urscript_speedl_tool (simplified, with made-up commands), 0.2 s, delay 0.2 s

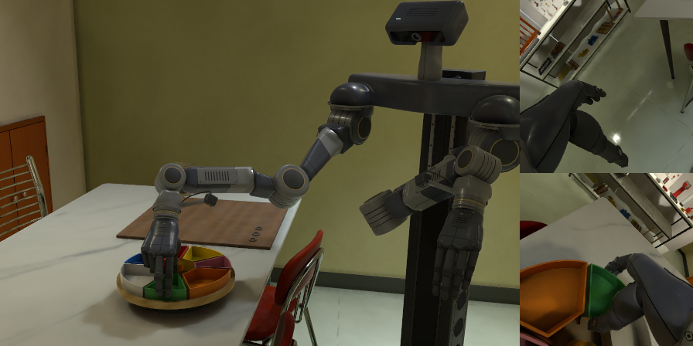R -200 551 1165, 1 100 -1, -6 0 -100, 83, tips 14 -1 125, 24 97 126, 7 97 125, -10 43 56, -22 42 51. L 370 465 1005, 0 100 0, 51 0 86, 96, tips 15 12 123, 21 -106 124, 4 -106 125, -12 -107 122, -28 -104 102. Base. Camera 627, 0 25 97, 100 -1 0

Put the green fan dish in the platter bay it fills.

right: speedl(in_tool([0.000, 0.000, 0.000, 0.00, 0.00, 0.00]), a=5)
right: rq_move(74)
right: set_thumb([0.008, 0.000, 0.000])
right: set_index([0.000, 0.000, 0.000])
right: set_middle([0.000, 0.000, 0.000])
right: set_ring([0.000, 0.000, 0.000])
right: set_little([0.000, 0.000, 0.000])
left: speedl(in_tool([0.000, 0.000, 0.000, 0.00, 0.00, 0.00]), a=5)
left: rq_move(0)
left: set_thumb([0.000, 0.000, 0.000])
left: set_index([0.000, 0.000, 0.000])
left: set_middle([0.000, 0.000, 0.000])
left: set_ring([0.000, 0.000, 0.000])
left: set_little([0.000, 0.000, 0.000])
set_base([0.000, 0.000, 0.00])
